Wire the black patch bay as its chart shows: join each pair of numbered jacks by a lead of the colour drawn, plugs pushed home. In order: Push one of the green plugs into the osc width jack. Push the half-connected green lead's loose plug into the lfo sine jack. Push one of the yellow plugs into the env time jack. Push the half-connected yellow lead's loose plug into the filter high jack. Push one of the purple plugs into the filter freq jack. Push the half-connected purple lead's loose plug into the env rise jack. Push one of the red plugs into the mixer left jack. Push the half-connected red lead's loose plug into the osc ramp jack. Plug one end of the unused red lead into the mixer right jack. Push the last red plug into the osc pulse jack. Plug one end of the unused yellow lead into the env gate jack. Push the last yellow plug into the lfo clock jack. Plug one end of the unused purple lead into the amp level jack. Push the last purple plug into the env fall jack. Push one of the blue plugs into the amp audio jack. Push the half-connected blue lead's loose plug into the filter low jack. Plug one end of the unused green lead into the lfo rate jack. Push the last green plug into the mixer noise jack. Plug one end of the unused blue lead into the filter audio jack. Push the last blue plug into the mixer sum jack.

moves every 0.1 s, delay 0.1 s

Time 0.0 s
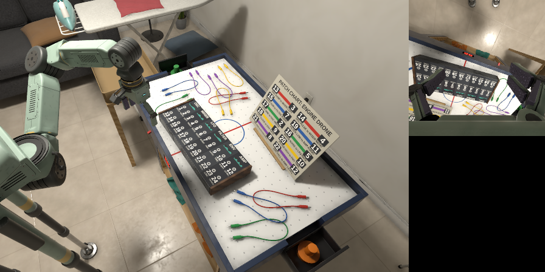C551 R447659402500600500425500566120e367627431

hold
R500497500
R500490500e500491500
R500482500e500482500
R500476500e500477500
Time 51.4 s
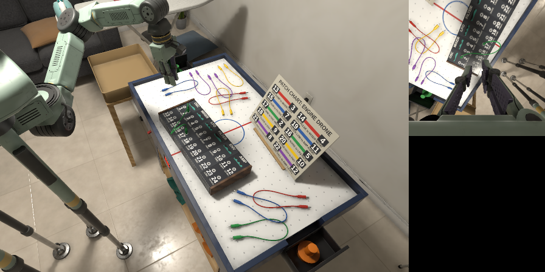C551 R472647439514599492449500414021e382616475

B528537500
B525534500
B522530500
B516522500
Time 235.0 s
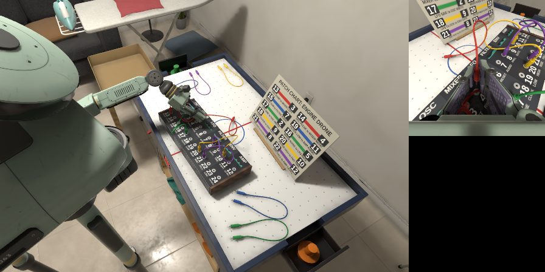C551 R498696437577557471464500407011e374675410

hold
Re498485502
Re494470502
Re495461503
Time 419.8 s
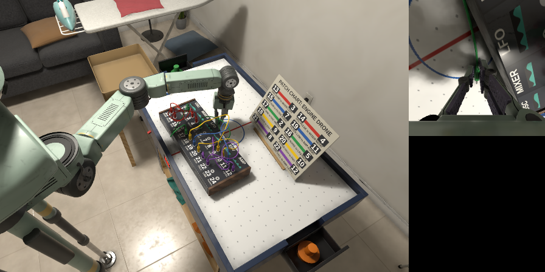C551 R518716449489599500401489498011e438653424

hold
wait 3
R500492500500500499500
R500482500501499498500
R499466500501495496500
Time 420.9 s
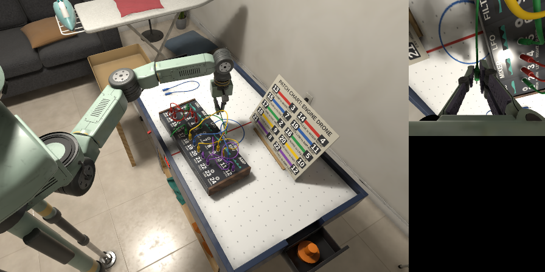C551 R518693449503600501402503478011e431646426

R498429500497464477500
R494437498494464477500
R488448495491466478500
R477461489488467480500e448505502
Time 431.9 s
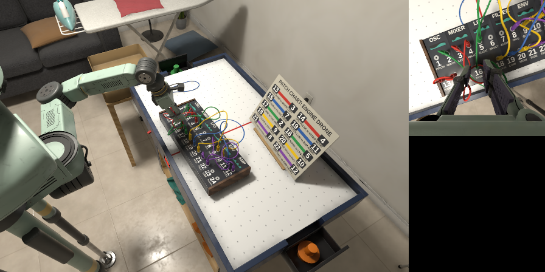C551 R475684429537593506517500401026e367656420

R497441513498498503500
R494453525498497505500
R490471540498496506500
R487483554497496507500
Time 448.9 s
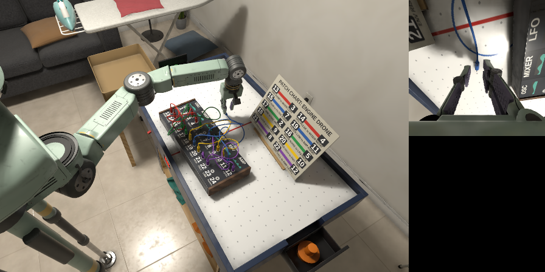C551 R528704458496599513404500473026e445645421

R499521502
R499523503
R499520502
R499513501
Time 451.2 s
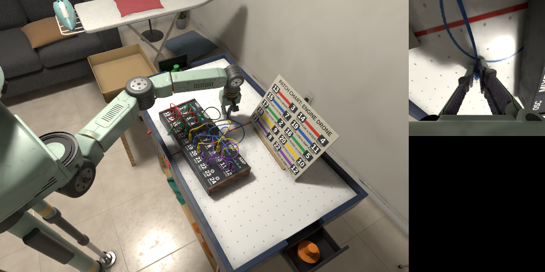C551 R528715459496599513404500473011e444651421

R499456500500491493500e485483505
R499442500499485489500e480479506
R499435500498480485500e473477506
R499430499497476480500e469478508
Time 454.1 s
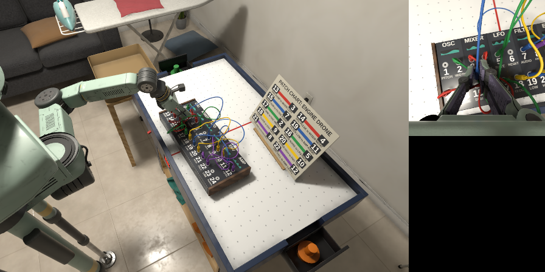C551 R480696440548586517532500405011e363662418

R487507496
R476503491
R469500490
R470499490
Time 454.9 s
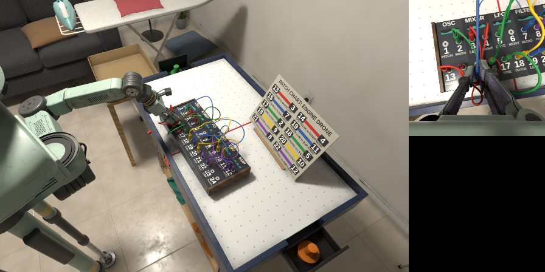C551 R468697436548586517533500406011e351665410

R532496510
R531496510
R520497507
hold
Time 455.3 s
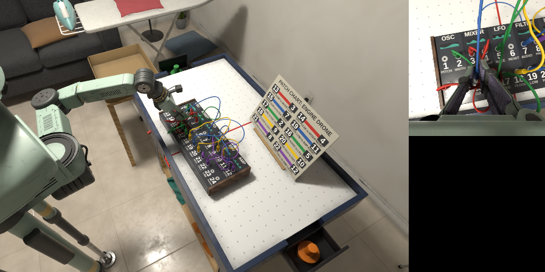C551 R478696439547587516533500406011e362662417

hold
hold
hold
hold
R500504500500501499500
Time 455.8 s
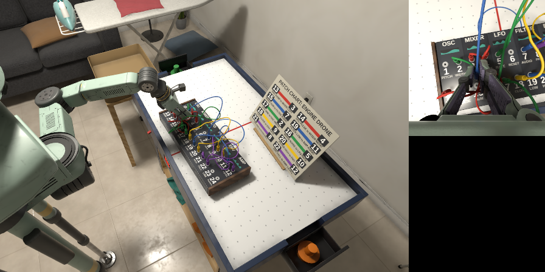C551 R480696440548586517533500406011e363661418

R499507499
R494506498
R490502496
R492503497
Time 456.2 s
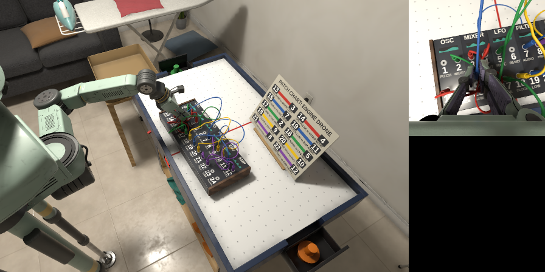C551 R479698440548586516532500405011e362663417

R497505499
R497507499
R495508498
R494508498499500503500
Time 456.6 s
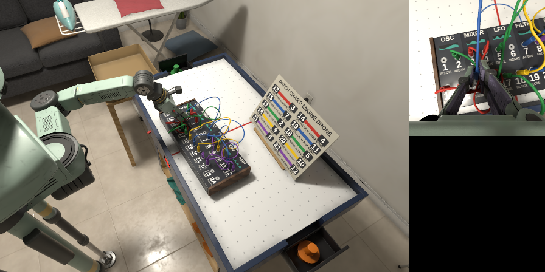C551 R477698439550585517532500405011e360664415

R496505499499500504500
R495504499498500506500
R494503499498500506500
R495503499498500506500
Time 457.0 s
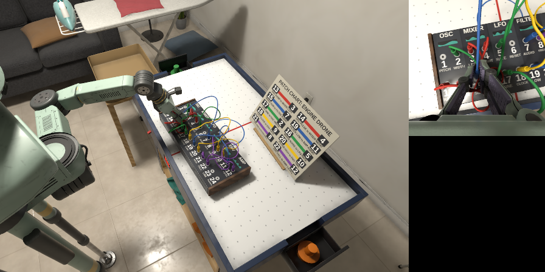C551 R476698438546587516532500405011e360663416

R495503499498499506500
R495502499498500506500
R495502499498500506500
R495502499498500506500
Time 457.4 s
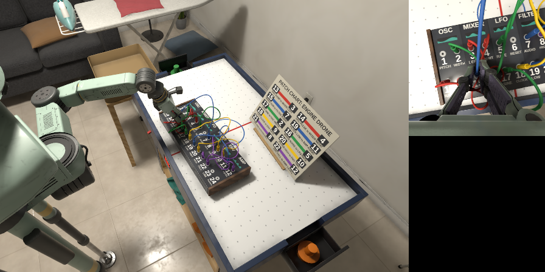C551 R475698438541590514532500405011e361660417

R496502499498500505500
R496502499
hold
hold
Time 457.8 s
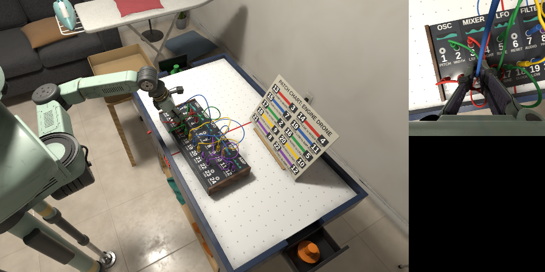C551 R474698438537592512532500405011e363658418

hold
hold
R499503500500500501490
R500506500
R500508500
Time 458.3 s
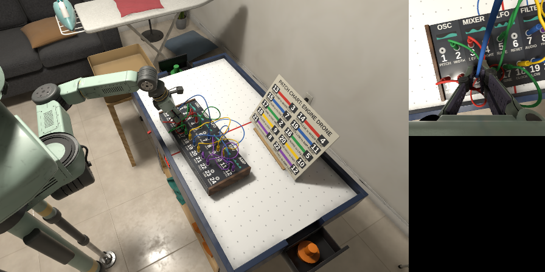C551 R474698438537592512532500405011e363658418

R500510500
R499511500
R499513500
R500515500
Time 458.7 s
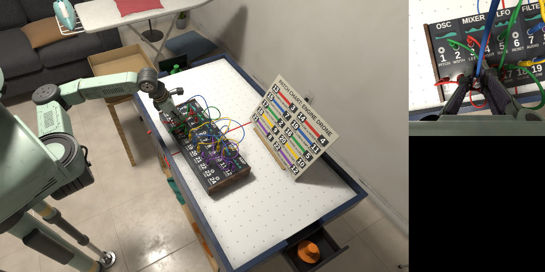C551 R474700438537592513532500405010e363658418

R500517500
hold
hold
hold
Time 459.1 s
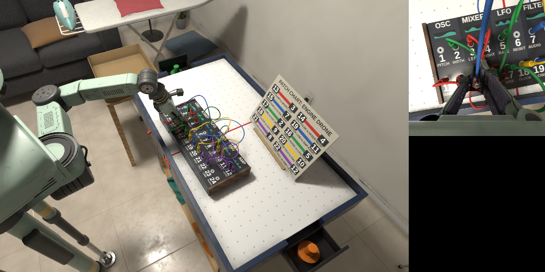C551 R474701438538592513532500405010e362659418

hold
R499507500
R499502500499500502510
R499501500
hold
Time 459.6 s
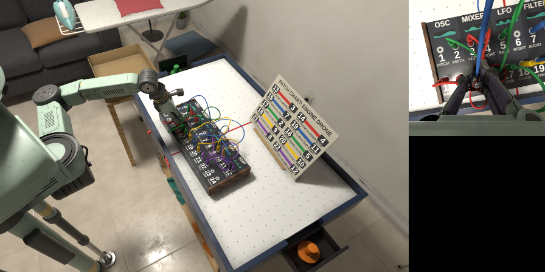C551 R474701438537592512532500405014e363659418

R500500499
hold
hold
hold
R498497500
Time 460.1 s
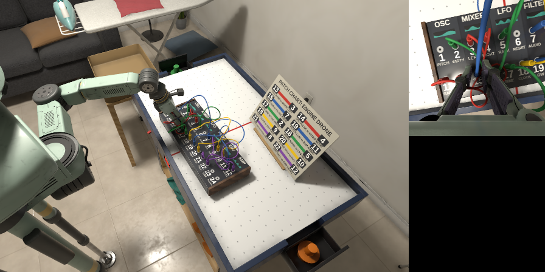C551 R474701438536592512532500405020e363658418

R496492499
R494482498
R493471498499500501500
R493458498499500502500
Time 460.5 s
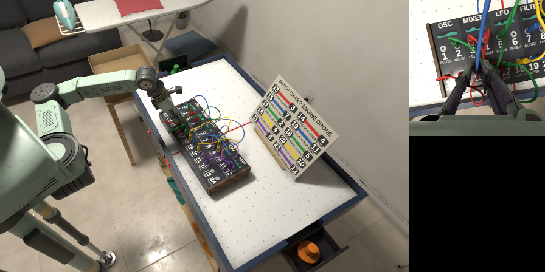C551 R472696437536593512532500405020e362656418

R495447498499500503500e507470503
R497438499499500504500e515465505
R499432500498500505540
R501436500498500505540
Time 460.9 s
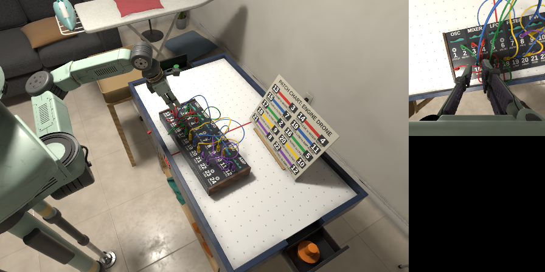C551 R470673437532594511532500405020e364645419

R501443500498500504540
R501459500499500503540
R501475500499500502535
R500487501
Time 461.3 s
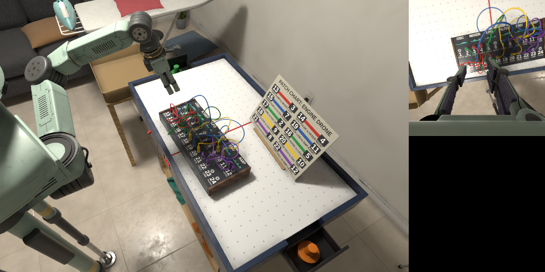C551 R470652436527596509532500405048e371630419

R500496501500500501500
hold
hold
hold
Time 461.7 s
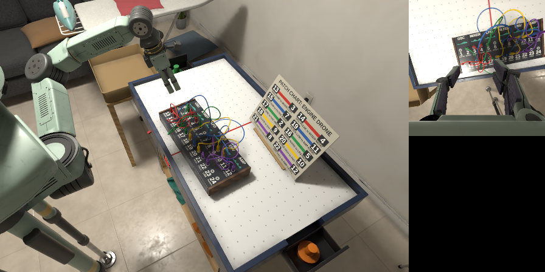C551 R470650437525596508532500405070e373627419

hold
R500501500
hold
R500501500
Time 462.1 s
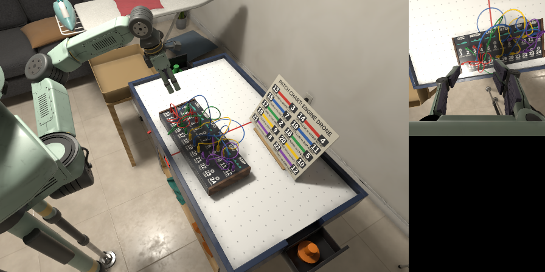C551 R470650437525596508532500405070e373627419

hold
hold
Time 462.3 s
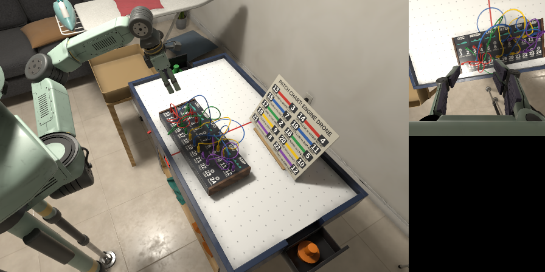C551 R470650437525596508532500405070e373627419

hold
hold
hold
hold
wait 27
done
